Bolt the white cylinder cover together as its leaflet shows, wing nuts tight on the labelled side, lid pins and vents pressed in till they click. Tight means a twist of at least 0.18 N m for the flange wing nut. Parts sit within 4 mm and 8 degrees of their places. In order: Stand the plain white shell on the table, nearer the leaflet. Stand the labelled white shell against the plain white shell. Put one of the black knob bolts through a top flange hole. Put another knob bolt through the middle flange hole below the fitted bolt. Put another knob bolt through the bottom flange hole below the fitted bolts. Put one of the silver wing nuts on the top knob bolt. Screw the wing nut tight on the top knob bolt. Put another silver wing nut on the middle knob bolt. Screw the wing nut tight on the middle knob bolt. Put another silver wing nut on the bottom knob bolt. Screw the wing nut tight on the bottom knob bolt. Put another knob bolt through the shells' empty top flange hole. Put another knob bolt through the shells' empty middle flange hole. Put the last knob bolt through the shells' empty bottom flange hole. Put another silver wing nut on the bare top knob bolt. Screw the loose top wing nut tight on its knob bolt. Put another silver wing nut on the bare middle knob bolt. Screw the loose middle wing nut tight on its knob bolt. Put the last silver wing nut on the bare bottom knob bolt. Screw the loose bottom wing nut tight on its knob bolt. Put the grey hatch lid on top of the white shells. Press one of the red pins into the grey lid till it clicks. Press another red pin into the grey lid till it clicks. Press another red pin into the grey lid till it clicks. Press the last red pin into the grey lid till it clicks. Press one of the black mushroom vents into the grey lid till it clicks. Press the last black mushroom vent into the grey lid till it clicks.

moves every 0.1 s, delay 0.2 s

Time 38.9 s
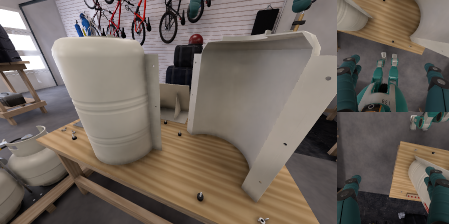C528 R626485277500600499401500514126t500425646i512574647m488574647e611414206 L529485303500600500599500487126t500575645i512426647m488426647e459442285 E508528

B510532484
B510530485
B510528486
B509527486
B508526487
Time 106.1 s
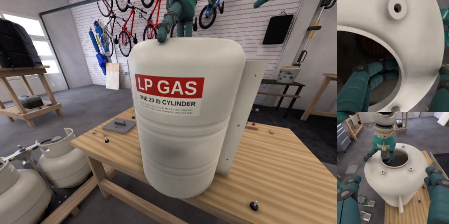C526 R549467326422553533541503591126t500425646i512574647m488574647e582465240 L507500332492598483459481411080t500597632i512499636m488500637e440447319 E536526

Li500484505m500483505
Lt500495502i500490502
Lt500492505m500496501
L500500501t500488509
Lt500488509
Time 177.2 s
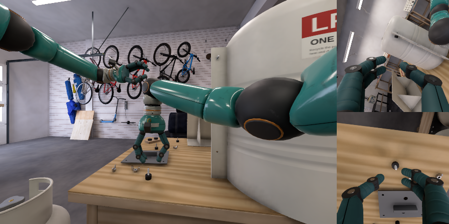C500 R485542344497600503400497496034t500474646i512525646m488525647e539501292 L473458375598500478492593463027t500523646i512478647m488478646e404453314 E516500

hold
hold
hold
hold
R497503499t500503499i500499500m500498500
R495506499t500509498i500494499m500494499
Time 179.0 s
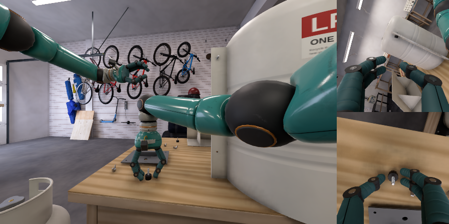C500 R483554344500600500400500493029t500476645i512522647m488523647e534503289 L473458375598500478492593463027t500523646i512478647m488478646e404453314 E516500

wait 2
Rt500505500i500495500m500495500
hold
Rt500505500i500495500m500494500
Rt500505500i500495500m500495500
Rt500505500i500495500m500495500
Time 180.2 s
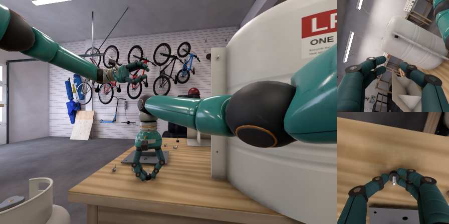C500 R483554344499600500400499493015t500483646i512516647m488515647e534503289 L473458375598500478492593464027t500523646i512478647m488478646e404453314 E516500

Rt500533481i500476488m500478488
Rt500530483
R500501500i500476489
hold
R500500500
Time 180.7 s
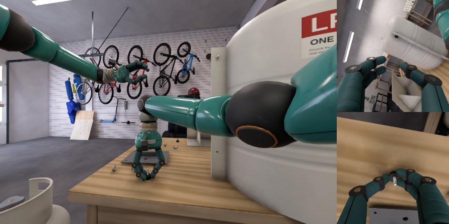C500 R483555344500600500400500493010t500486645i512515646m488513646e534503289 L473458375598500478492593463027t500523646i512478647m488478646e404453314 E516500

R500498500
R500494500
R500489500
R500484500
R500479500
R499479500
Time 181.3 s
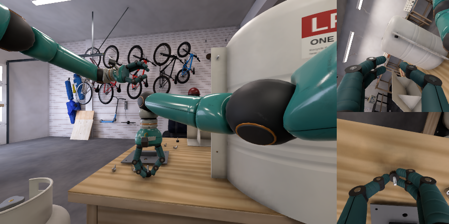C500 R483551344500600500400500493010t500486645i512515646m488513646e534502290 L473458375598500478492593463027t500523646i512478647m488478646e404453314 E516500

R499484500
R500490500
hold
hold
hold
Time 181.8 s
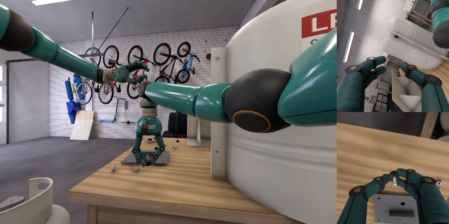C500 R483543344500600500400500493010t500486645i512515646m488513646e535498291 L473458375598500478492593463027t500523646i512478647m488478646e404453314 E516500

B498500495
B492500481
B485500463
B479500450
B477500446
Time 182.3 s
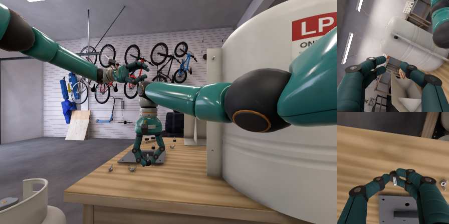C500 R483543344500600500400500493010t500486645i512515646m488513646e534498292 L473458375598499478492593463027t500523646i512478647m488478646e403453313 E516500

B480500452
B487500467
B495500485
hold
hold
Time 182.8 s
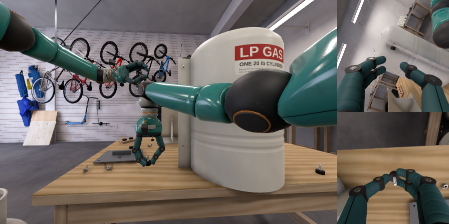C500 R483543344500600501400500493010t500486645i512515646m488513646e534498292 L473458375598500478492593464027t500523646i512478647m488478646e403453314 E516500

hold
hold
hold
hold
L499506499499500499500t500506500i500494500m500494500
L498514499497499499500
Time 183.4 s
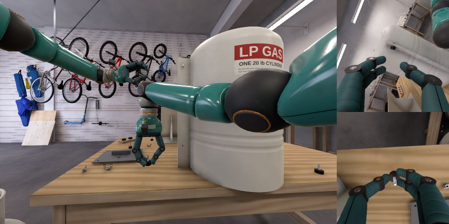C500 R483543344500600500400500493010t500486645i512515646m488513646e535498291 L473458375598500478492593463027t500523646i512478647m488478646e404453314 E516500

L496526498495498498500m500495500
L494537497494498497500
R499497503503498502500 L493547496492497495500
R499493506506496504500 L492554495491496495500
R499489509511494507500 L491557495490495495500
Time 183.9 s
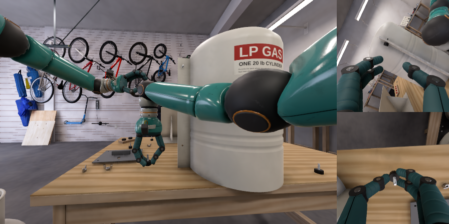C500 R483543344499600501400499492010t500486645i512515646m488513646e535498291 L471471374598494481498590456039t500529646i512472647m488472646e401458313 E516500

R498484513516491510500 L492557495490494495500e496522501
R497480517521488512500 L492557495489493496500e498522502
R497477520524487512500 L492556495489492497500e498522501
R496477520526488512500t500528484m500477488 L493549495491492497500e499521501
R496476520527489512500 L494540496493493498500
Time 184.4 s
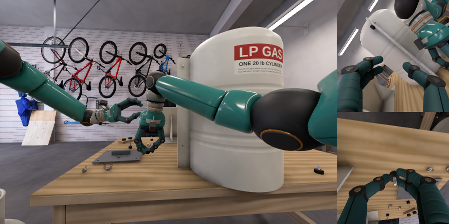C500 R481534352480594528404487474010t500486645i512515646m488513646e546505292 L466502371598482495512579439039t500529646i512472647m488472646e397470312 E516500

R496476520529490510500 L496529496495495499500
R496478520529491509500 L497519498496497500500
R496480518526493507500 L499508499498499500500
R497484516523495506500 L500502500
R497489511517496504500 L500500500
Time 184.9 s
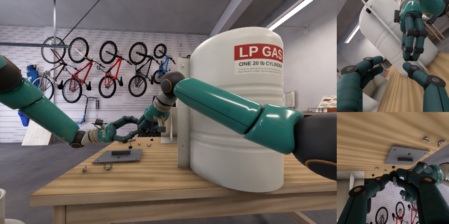C500 R478520363455563564414491449010t500486645i512514646m488513646e560514289 L464519370598479507520571433039t500529646i512472647m488472646e396479312 E516500

R499493507510498502500
R499496503505499501500
hold
hold
L504500501t500499500
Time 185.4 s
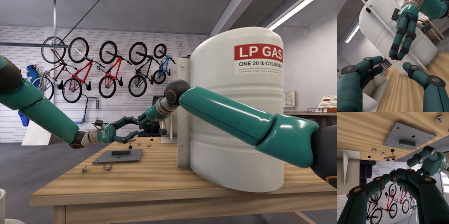C500 R477515368449545574417498444010t500486645i512514646m488513646e564518286 L464520370598479507520571433039t500529646i512472647m488472646e397479312 E516500

L509501501499501500500t500495499i500503499m500503499
L514501501498501499500t500498500i500502500m500502500
L516501502497501499500t500495499i500504500m500504500
L516500502498501500500t500501500i500500501m500500501
L515498502i500499500
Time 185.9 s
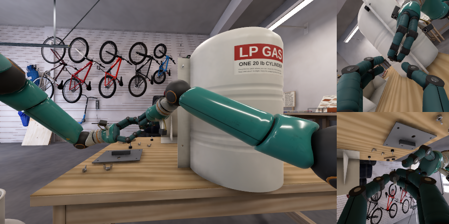C500 R477515368449545574417498444010t500486645i512514646m488513646e564518286 L468520370597478507520570431035t500526645i512474646m488474646e398480314 E516500

L512498501m500499500
L508498500
L504499500
hold
L500500500
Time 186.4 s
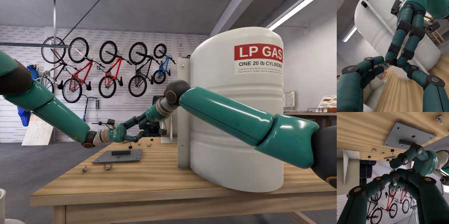C500 R477515368449545574417498444010t500486645i512514646m488513646e564518286 L475519371597479506520569430035t500527645i512474646m488474647e400480315 E516500

hold
Lt500497500i500504500m500504500
Lt500496500i500505500m500505500
Lt500496500
Lt500496500i500505500m500505500
Lt500496500i500505500m500505500
Lt500496500i500505500m500505500
Lt500499500i500505500m500505500
